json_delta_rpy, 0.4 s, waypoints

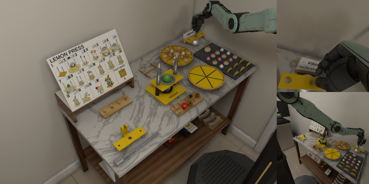R 769 -390 136, 0 -1 -100, 91 -42 0, 5, tips 20 43 148, 31 65 150, 8 70 150, -13 51 67. Base. Camera -173 969 1116, 54 -46 -71, -66 -75 -1

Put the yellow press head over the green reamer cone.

{"arm": {"position": {"x": -0.1, "y": -0.1, "z": 41.8}, "grip": 0.00, "thumb": {"thumb_x": 1.1, "thumb_y": 13.8, "thumb_z": -4.0}, "index": {"index_x": -1.9, "index_y": -5.1, "index_z": -2.0}, "middle": {"middle_x": -0.1, "middle_y": -8.1, "middle_z": -3.1}, "ring": {"ring_x": 0.0, "ring_y": -0.8, "ring_z": 0.5}}}
